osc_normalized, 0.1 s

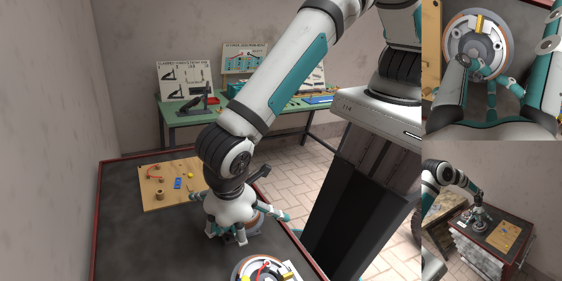R 603 53 49, -25 -13 -96, 66 70 -26, 14, tips 0 -15 132, 113 -37 129, 9 12 132, -9 12 133, -113 -36 129. Base. Camera 811 324 476, -39 -76 -52, -90 43 5

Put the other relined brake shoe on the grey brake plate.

[0.000, 0.001, 0.015, 0.000, 0.000, 0.000, 0.83, 0.000, 0.000, 0.000, 0.000, 0.000, 0.000, 0.000, 0.000, 0.000, 0.000, 0.000, 0.000, 0.000, 0.000, 0.000, 0.000, 0.000, 0.000]
